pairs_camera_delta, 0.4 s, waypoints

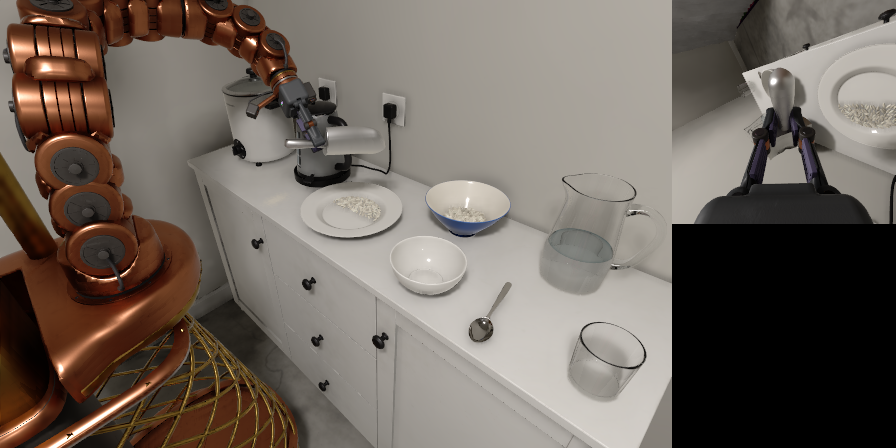R -42 -176 823, 47 88 -10, -17 20 97, 17. Camera 570, -7 -82 -57

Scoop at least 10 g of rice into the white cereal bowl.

position x=+6 y=+78 z=+55 rotation rx=-0.3 ry=+0.2 rz=-0.3 grip=-17
